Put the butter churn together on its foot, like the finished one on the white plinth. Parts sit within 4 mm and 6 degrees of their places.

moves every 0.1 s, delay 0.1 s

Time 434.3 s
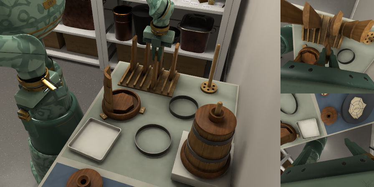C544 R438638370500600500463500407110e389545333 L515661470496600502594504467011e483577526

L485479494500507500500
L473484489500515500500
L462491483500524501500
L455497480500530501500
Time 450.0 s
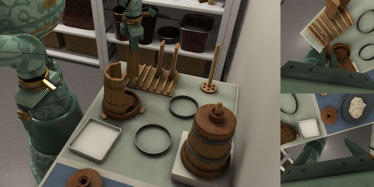C544 R438638370500600500463500407110e389545333 L491654471499600505519505402011e483575535

L496500471499535500500
L495500470500534500500
L494499469500533500500
L493499472500527500500
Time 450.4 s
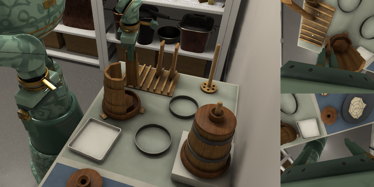C544 R438638370500600500463500407110e389545333 L490654458502600504469504405011e484576523

L492499477500519500500
L495499487499510500500
hold
hold
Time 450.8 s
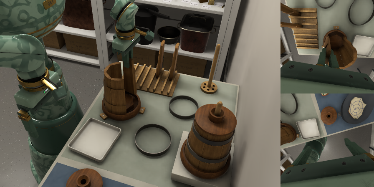C544 R438638370500600500463500407110e389545333 L487654450502600503447504415011e484577518

hold
hold
hold
L497505503501500500500
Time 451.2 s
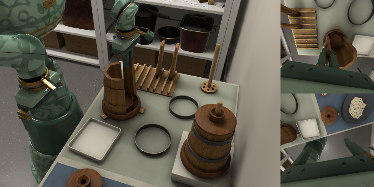C544 R438638370500600500463500407110e389545333 L487654450502600503448504415011e484577518

L494510507
L495512506
L497513503
L499513501
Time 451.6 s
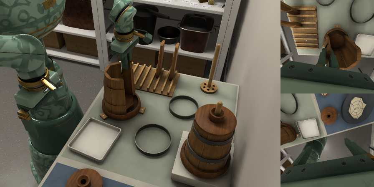C544 R438638370500600500463500407110e389545333 L486659452502600504447504415011e482579518

L500511501
L500506500
hold
hold
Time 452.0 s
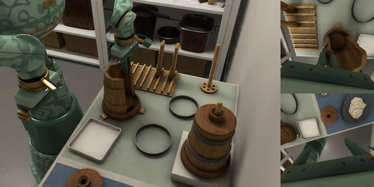C544 R438638370500600500463500407110e389545333 L486662452502600504448505415011e481580517

L500501501
L500501501500500500527
hold
hold
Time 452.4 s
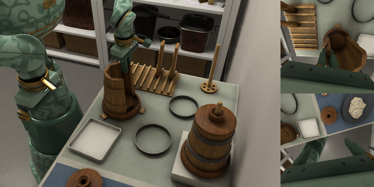C544 R438638370500600500463500407110e389545333 L486662452502600504448505415038e481580518

hold
L499498500
L499488499
L500477499500499500500
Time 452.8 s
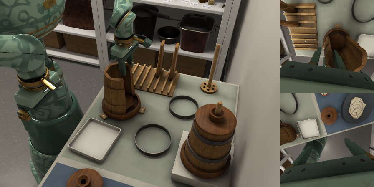C544 R438638370500600500463500407110e389545333 L486661452502600504448505415038e481579518

L501470500500493500500
L503470503500485500500
L510478511500476500500
L518487519500469500500
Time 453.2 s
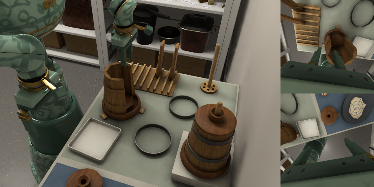C544 R438638370500600500463500407110e389545333 L487650454502600504465504406038e485575522

L524494526500465501500
L526498528500465500500
L527501529500464500500
L526502528500465500500
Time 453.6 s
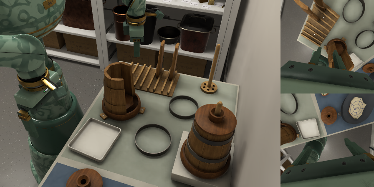C544 R438638370500600500463500407110e389545333 L498648465499600504516504401038e486572531

L526502528500465500500
L526502527500465500500
L526503527501465500500
L526504528500465500500
